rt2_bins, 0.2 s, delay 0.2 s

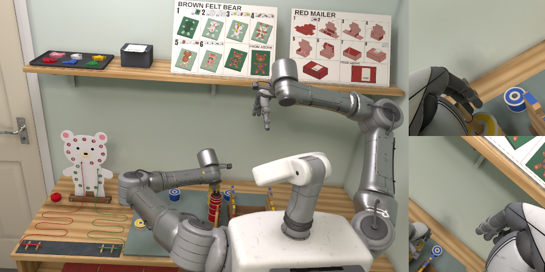R 555 -37 562, 0 0 -100, 100 0 0, 104, tips 9 -10 133, 25 112 135, 7 113 135, -11 113 131. L 732 71 150, -1 -16 -99, -99 12 -1, 63, tips 12 -11 134, 26 -90 135, 7 -90 136, -11 -44 70. Base. Camera -537 326 1058, 88 -13 -46, -11 -99 7

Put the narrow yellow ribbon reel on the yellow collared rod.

0 128 128 128 128 128 128 0 128 128 128 128 128 128 128 128 128 128 128 128 128 128 160 128 128 128 99 128 128 128 128 128 128 128 128 128 128 128 129 128 128 128
